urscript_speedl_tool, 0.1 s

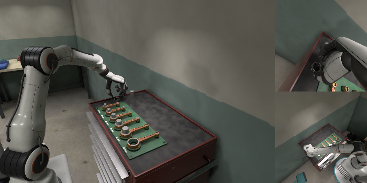R -155 515 1083, 0 100 0, 87 0 49, 50, tips 22 31 176, 34 102 178, 9 102 178, -14 57 94, -30 55 84. Base. Camera 562, -1 41 91, 100 1 0

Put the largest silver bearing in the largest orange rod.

speedl(in_tool([-0.003, 0.003, 0.039, 0.00, 0.00, 0.00]), a=5)
rq_move(162)
set_thumb([0.000, 0.000, 0.000])
set_index([0.000, 0.000, 0.000])
set_middle([0.000, 0.000, 0.000])
set_ring([0.000, 0.000, 0.000])
set_little([0.000, 0.000, 0.000])
set_base([0.000, 0.000, 0.00])
